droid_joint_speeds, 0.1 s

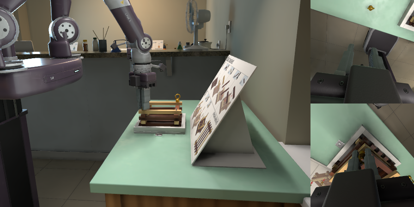R joints -40 36 31 81 0 32 165, 390 86 97, 0 1 -100, -81 59 0, 14. L joints 36 3 39 111 0 27 -28, 298 361 172, -1 -1 -100, 13 -99 0, 36. Torso joints 788. Base. Camera 565 -816 338, -14 96 -25, 99 14 -2

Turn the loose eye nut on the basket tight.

[0.00, 0.00, 0.00, 0.00, 0.00, 0.00, 0.00, 1.00, 0.00, 0.00, 0.00, 0.00, 0.00, 0.00, 0.00, 0.62, 0.000, 0.000, 0.000, 0.00]
